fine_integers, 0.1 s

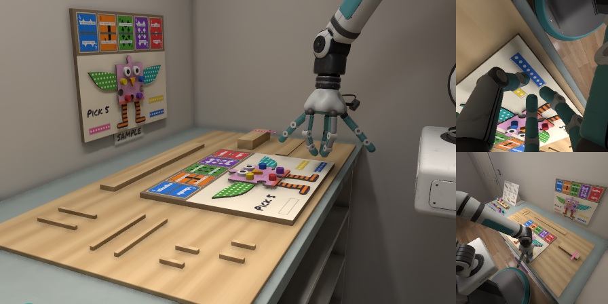R 383 -137 65, 0 17 -98, 0 98 17, 22, tips 0 -19 147, 113 -37 129, 11 16 147, -12 16 147, -113 -36 129. Base. Camera 174 867 336, 40 -88 -27, -91 -42 0
38305,-13684,6546,-31,31286,2739,2218,0,-1892,14664,11310,-3652,12890,1102,1551,14674,-1151,1553,14689,-11288,-3632,12888,0,0,0

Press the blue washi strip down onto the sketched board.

38256,-11506,6061,-23,31243,3516,2168,0,-1920,14640,11340,-3697,12864,1110,1554,14680,-1110,1601,14686,-11296,-3628,12880,-2,-14,1
